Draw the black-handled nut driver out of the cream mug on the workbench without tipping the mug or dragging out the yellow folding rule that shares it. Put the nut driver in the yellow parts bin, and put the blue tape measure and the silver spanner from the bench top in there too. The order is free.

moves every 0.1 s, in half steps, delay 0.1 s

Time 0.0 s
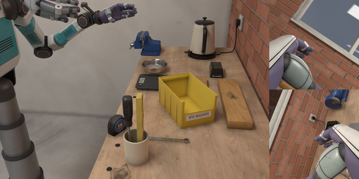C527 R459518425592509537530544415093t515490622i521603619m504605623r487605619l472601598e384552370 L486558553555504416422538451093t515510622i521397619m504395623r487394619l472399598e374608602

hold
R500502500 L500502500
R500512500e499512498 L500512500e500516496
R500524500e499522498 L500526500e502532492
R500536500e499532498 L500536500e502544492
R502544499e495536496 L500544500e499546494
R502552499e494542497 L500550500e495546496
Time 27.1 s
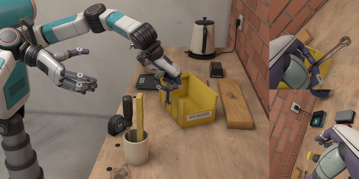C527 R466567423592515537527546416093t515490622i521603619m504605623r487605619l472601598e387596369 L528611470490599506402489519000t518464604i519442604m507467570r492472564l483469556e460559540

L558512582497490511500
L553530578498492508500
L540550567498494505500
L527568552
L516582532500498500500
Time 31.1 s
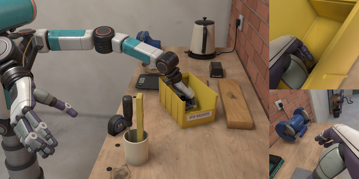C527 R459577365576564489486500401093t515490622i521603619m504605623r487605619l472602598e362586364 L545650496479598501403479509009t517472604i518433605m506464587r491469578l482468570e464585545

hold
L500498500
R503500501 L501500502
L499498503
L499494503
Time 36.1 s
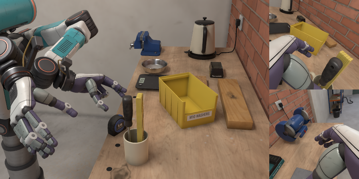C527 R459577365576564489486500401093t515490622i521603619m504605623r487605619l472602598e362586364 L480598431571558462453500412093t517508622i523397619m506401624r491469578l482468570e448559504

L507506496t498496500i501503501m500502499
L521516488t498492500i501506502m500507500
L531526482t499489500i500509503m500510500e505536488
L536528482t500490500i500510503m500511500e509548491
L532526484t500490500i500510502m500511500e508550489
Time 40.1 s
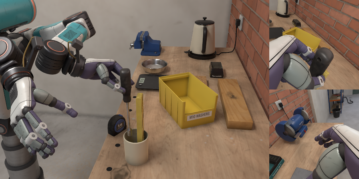C527 R459577365576564489486500401093t515490622i521603619m504605623r487605619l472602598e362586364 L490583426571559462453500412026t515477622i524436623m507436623r492472567l484470558e446559501

Lr500500497l500499499
hold
hold
R496498500 L500494509505508502500
L506486522509516504500e509468541
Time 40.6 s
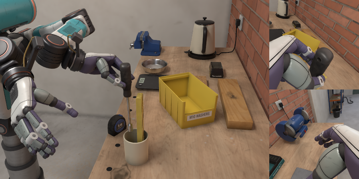C527 R460577365576564489486500401093t515490622i521603619m504605623r487605619l472602598e362586364 L490580426571559461452500412026t515477622i524436623m507436623r492472565l483469557e446557502

L514470545513522507500r500499498
L524458562517526509500
L538454572517528509500
R498498501 L551454575517528509500
L564462569518530511500
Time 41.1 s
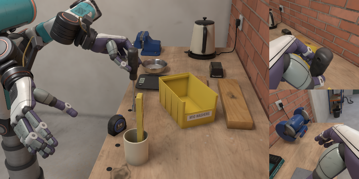C527 R459577365576564490486500401093t515490622i521603619m504605623r487605619l472602598e362586364 L497572441557569456434508426026t515477622i524436623m507436623r492471564l483469557e451548521

L573476560518530511500
L576486554519530510500
L574492550519530510500
L573500548519530510500
L570506548518532508500
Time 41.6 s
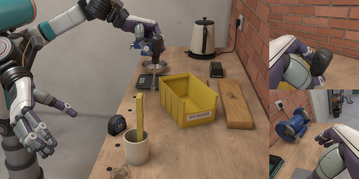C527 R459577364576564489486500401093t515490622i521603619m504605623r487605619l472602598e362586364 L517567456537582456415511449026t515477622i524436623m507436623r492471564l483469557e455547541

L570514548517532509500
L567520550517530509500
L564530549519530510500
L560540549519530510500
L555554549518530508500
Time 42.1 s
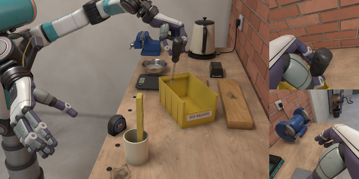C527 R459577365576564489486500401093t515490622i521603619m504605623r487605619l472602598e362586364 L535574468517591463403509478026t516477622i524436623m507436623r492471564l483469557e458553548

L550566552518530508500
L541576553518528508500
L535582549516526507500
R496498500 L526586547516526507500
R496498500 L521586546515524506500
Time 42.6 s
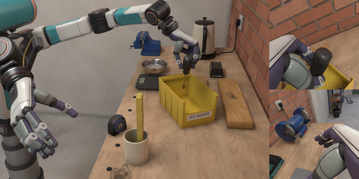C527 R459577364576564489486500401093t515490622i521603619m504605623r487605619l472602598e362586364 L547595482501597475400502505026t516477622i524436623m507436623r492471564l483469557e461564550

L521584541513520507500
R504500503 L522578536510516506500
L516564528
R498498501 L512552521
L505542504502500499500
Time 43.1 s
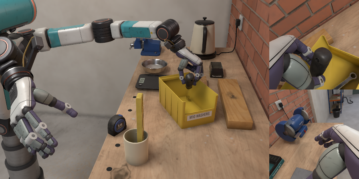C527 R459577365576564489486500401093t515490622i521603619m504605623r487605619l472602598e362586364 L552615492493598484402497519026t516477622i524436623m507436623r492471564l483469557e463576551

L498540485
R496500497 L492542470
L491544468
L493546472
L493548476
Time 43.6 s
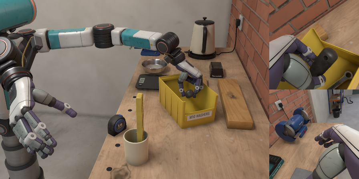C527 R459577365576564489486500401093t515490622i521603619m504605623r487605619l472602598e362586364 L551627487494599485402497519026t517478622i524436623m507437622r492471564l483469557e464581548

R500500500 L494546481
L494542485
L494538490m499510496
R500498500 L496536493
R500500500 L498534492
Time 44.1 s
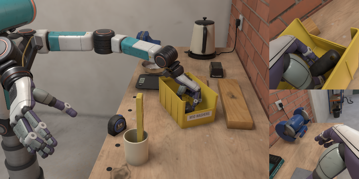C527 R459577365576564489486500401093t515490622i521603619m504605623r487605619l472602598e362586364 L550639483494599485402497519026t516478622i524436623m507437622r492471564l483469557e463587546

L499526494
L498514497
hold
R500498500
hold
R501498502 L499498503t501480495i499509498m500507498
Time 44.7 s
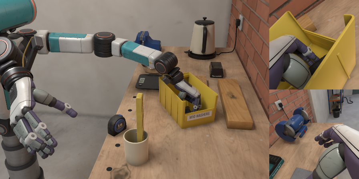C527 R459577365576564489486500401093t515490622i521603619m504605623r487605619l472602598e362586364 L550644482494599485402497519026t516478622i524436623m506438622r492471564l483469557e463590544

L499496503t500493498i500503499m500502499
L500494500t500501500i500499500m500499500r500500501
L500494500r500500501
L498494501t500501500i500499500m500499500r500500499
R496498500 L496492500r500500499
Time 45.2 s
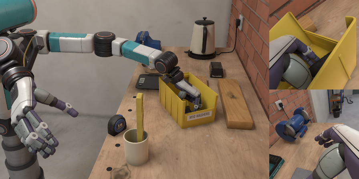C527 R460577365576564489486500401093t515490622i521603619m504605623r487605619l472602598e362586364 L550644482494599485402497519030t516480623i524434623m506436622r492471565l483469557e464590545

L498486501t500502500i500497500m500497500
R500500500 L501472502t500505499i500492500m500492500r500500503l500500503
R503500501 L502450503498502501500t499507499i500489500m500488500r499499506l499500505
L497422504490508503500i500489500m500488501l499499510
L494406506483514507500t499502500l499499506
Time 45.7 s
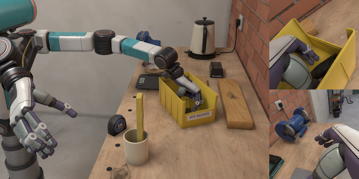C527 R459577365576564489486500401093t515490622i521603619m504605623r487605619l472602598e362586364 L550637482493599484402497520042t516484622i524427623m507428622r492471568l483469559e464587546

L486402508478518510500t500499500r500499503
L473406506478518510500m500498500r500499503l500499502
L452420504480516509500t500499500r500499503l500499503
L432438501480516509500r500499503
L413464496482516508500r499499503
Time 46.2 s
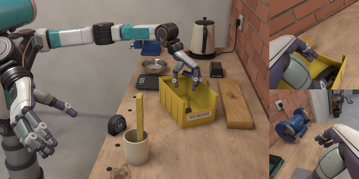C527 R459577364576564489486500401093t515490622i521603619m504605623r487605619l472602598e362586364 L543613482482593469406494535050t515485622i524420623m507420623r492470574l482468566e463579555

L398488491482516508500l500500502
L394508484481516511500r500500502l501500503
R502500499 L399524479481516511500l501500501
R500500500 L401536475479516512500l501500501
L406548475479518512500l500500501
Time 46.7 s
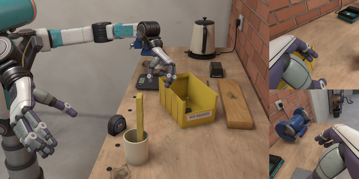C527 R459577365576564489486500401093t515490622i521603619m504605623r487605619l472602598e362586364 L517610480470585457413495549050t515485622i524420623m507420623r491469578l482468569e459585575

L411558476476518511500
L418564480476518511500e478558531
L428562483478516510500
L440556483482514508500
L454546484488510507500
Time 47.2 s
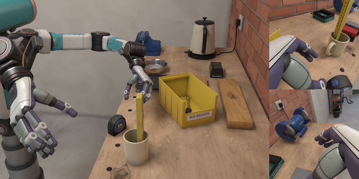C527 R459577365576564489486500401093t515490622i521603619m504605623r487605619l472602598e362586364 L493624473455572447422498563050t515485622i524420623m507420623r492469578l482468570e453600584

L469534485491508505500
L483518491
hold
L498500501
hold
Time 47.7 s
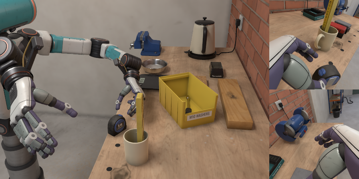C527 R459577365576564489486500401093t515490622i521603619m504605623r487605619l472602598e362586364 L486632471449566445426500568050t515485622i524420623m507420623r492469578l482468570e451607585

L497502499t500502500i500498500m500498500
L490512490
R497498499 L480524481t500502500
L476532477
L478532478
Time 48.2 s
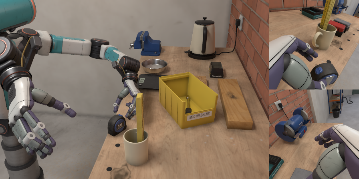C527 R458577364576564489486500401093t515490622i521603619m504605623r487605619l472602598e361586364 L483635468449566445426500568054t515487622i524418623m507418623r492469578l482468570e451608584

R501498502 L481526479
L483518482
L490510490
hold
hold
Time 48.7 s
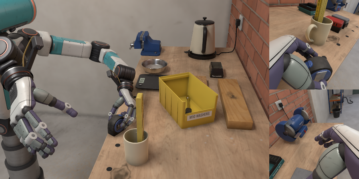C527 R459577365576564489486500401093t515490622i521603619m504605623r487605619l472602598e362586364 L479641463449566445426500568054t515487622i524418623m507418623r492469578l482468570e451611582

hold
R497500499 Lt500499500m500502500
Lt500496500i500504500m500505500
Lm500505500
Lt500496500m500505500
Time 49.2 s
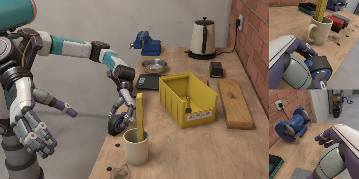C527 R459577365576564489486500401093t515490622i521603619m504605623r487605619l472602598e362586364 L479641463449566445426500568050t515485622i524420623m507421623r492469578l482468570e451611582

Li500504500m500505500
Li500505500m500505500
Lt500499500i500505500m500505500
Lt500498500i500507500m500505500
Lt500497500i500506500m500505500
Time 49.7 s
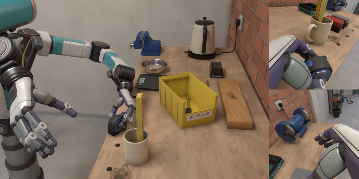C527 R459577365576564489486500401093t515490622i521603619m504605623r487605619l472602598e362586364 L479641463449566445426500568039t515482622i524427623m507428623r492469578l482468570e451611582

Lt500496500i500507500m500505500
Lt500495500i500507500m500505500
Lt500495500i500507500m500505500
Lt500499500i500502500m500501500
Lt500491498i499505499m499504498r500500498l501500500
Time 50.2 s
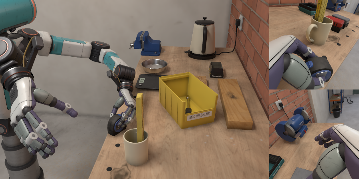C527 R459577365576564489486500401093t515490622i521603619m504605623r487605619l472602598e362586364 L479641464449566445426500567029t515479622i524435623m507434624r492469578l482468570e451611582

R500500500 L500500500t501482495i498509498m499508496r500501496l501501497
L499500498t502476492i498513497m499511495l502501496
R497498499 L499496498i498512497r500501496
L500480500t502476493i498513497m500511496r500501496l502500496
L500462500r500501496l501501496
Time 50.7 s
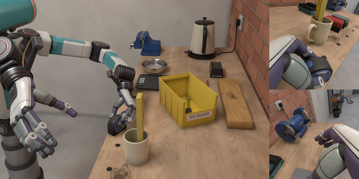C527 R459577365576564489486500401093t515490622i521603619m504605623r487605619l472602598e362586364 L479641463449566445426500568027t515477622i524436623m506435622r492470574l483469566e451611581

L500452500r500501496l501501496
L499452503t504476492r500501496l501501496e507470505
L499466503r500501496
Lr500501496l500500498
Lr500501496l500499498
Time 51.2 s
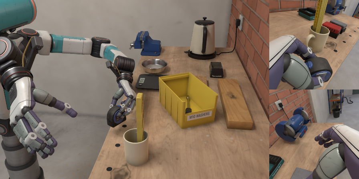C527 R459577365576564489486500401093t515490622i521603619m504605623r487605619l472602598e362586364 L479631464449566445426500568027t514477622i524436623m506435623r492471569l484470560e453605582

hold
L501494502t505476492r500500497l500499499
L511478508502496499500
L526458513504492500500
L542442522506488499500r500499497
L558434529508482498500
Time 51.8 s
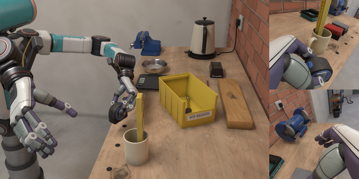C527 R459577365576564489486500401093t515490622i521603619m504605623r487605619l472602598e362586364 L482627465451567444424499565027t515477622i524436623m506436623r492472566l483469557e453603583

L567430534510480497500
L571430536512478498500
L574432534511478499500
L579434534510480497500
L582442532510480497500
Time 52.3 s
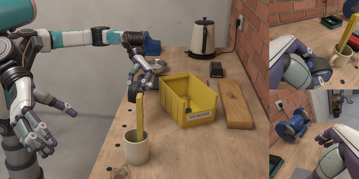C527 R459577365576564489486500401093t515490622i521603619m504605623r487605619l472602598e362586364 L501609473463573442414495550027t515477622i524436623m506436623r492471564l483469557e455590583

L586450530510480497500
R498498501 L590458530510480497500
L592466533510480497500
R501500502 L592480538510478497500
R500500500 L585494542510478497500
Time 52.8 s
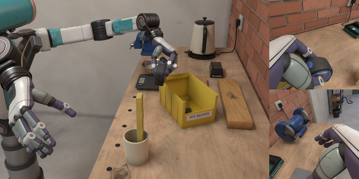C527 R459577365576564489486500401093t515490622i521603619m504605623r487605619l472602598e362586364 L525597481475579444406494533027t515477622i524436623m506436623r492471564l483469557e459581574

R498498501 L569522537510482497500
L552558528508486498500
L535588517505490497500e500530500
L520596512e498538505
R496498500 L507592505502496499500
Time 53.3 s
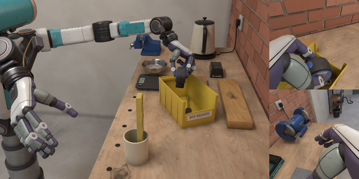C527 R459577365576564489486500401093t515490622i521603619m504605623r487605619l472602598e362587364 L543608490485583447402494518027t515477622i524436623m506436623r492471564l483469557e461582568

R497498499 L501582502
L497568499
L498554501
L498542501
L500534500
